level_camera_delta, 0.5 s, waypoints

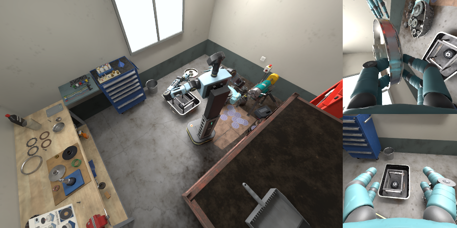R 464 1239 1519, -57 53 62, 73 -1 68, 95, tips 18 -56 131, 19 55 131, -19 55 131, -19 -55 131. L 168 1193 1345, 53 49 69, -25 87 -43, 0, tips 19 9 126, 19 -5 126, -19 -6 126, -19 8 126. Base. Camera 2365, -4 84 54, 100 5 0

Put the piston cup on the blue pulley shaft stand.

R506501502500500500499t500501500i500500500m500500500r500500500 L509498503502500502500t500474480i501527481m501528482r500462456 B500523521
